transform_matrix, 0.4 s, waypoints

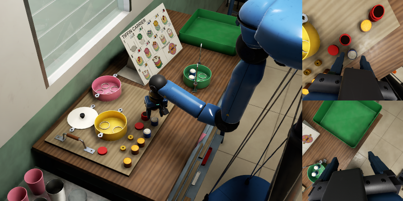R 547 -386 1117, 40 -15 -91, -34 -94 0, 94. L 444 324 931, 16 -7 -99, -41 -91 0, 50. Base. Camera -475 1077 2122, 57 -46 -68, -62 -78 0
right matrix: 0.851 -0.343 0.397 0.547 -0.311 -0.939 -0.146 -0.386 0.423 0.001 -0.906 1.117; gripper: 0.094
left matrix: 0.900 -0.407 0.158 0.444 -0.401 -0.913 -0.068 0.324 0.172 -0.002 -0.985 0.931; gripper: 0.050
base: 0.000 0.000 0.000

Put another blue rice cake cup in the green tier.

left matrix: 0.900 -0.407 0.158 0.444 -0.401 -0.913 -0.068 0.323 0.172 -0.002 -0.985 0.892
